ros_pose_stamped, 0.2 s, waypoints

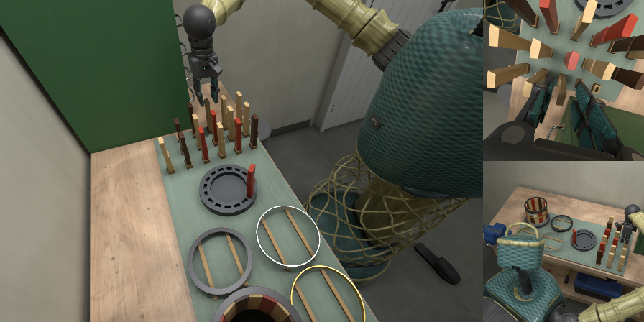R 747 -137 185, 0 0 -100, 95 31 0, 37. Base. Camera 691 562 653, -6 -65 -76, -100 8 1
pose: {position: {x: 0.7467, y: -0.1372, z: 0.1847}, orientation: {x: 0.588, y: 0.809, z: 0.002, w: 0.001}}
gripper: {position: 0.0369}
base: {forward: 0.0000, left: 0.0000, turn_left: 0.000}

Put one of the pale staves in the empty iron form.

pose: {position: {x: 0.7459, y: -0.1357, z: 0.1684}, orientation: {x: 0.588, y: 0.809, z: 0.001, w: 0.001}}
gripper: {position: 0.0289}
